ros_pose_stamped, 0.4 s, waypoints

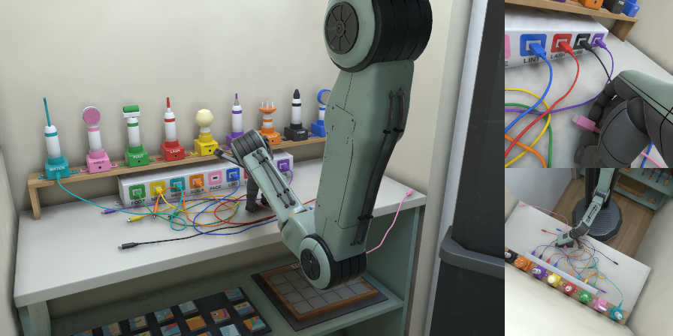R 473 -313 -3, 20 -2 -98, -7 -100 1, 10, tips 22 36 128, 23 77 130, 8 52 90, -13 48 80. Base. Camera -130 632 533, 52 -78 -35, -84 -55 -2
pose: {position: {x: 0.4731, y: -0.3128, z: -0.0031}, orientation: {x: 0.994, y: -0.035, z: 0.099, w: 0.006}}
gripper: {position: 0.0098}
thumb: {thumb_x: 0.0224, thumb_y: 0.0358, thumb_z: 0.1281}
index: {index_x: 0.0234, index_y: 0.0772, index_z: 0.1304}
middle: {middle_x: 0.0084, middle_y: 0.0522, middle_z: 0.0899}
ring: {ring_x: -0.0135, ring_y: 0.0484, ring_z: 0.0795}
base: {forward: 0.0000, left: 0.0000, turn_left: 0.000}

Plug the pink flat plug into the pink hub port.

pose: {position: {x: 0.4731, y: -0.3129, z: -0.0070}, orientation: {x: 0.995, y: -0.035, z: 0.098, w: 0.005}}
gripper: {position: 0.0027}
thumb: {thumb_x: 0.0224, thumb_y: 0.0408, thumb_z: 0.1280}
index: {index_x: 0.0245, index_y: 0.0712, index_z: 0.1308}
middle: {middle_x: 0.0083, middle_y: 0.0522, middle_z: 0.0900}
ring: {ring_x: -0.0134, ring_y: 0.0485, ring_z: 0.0791}
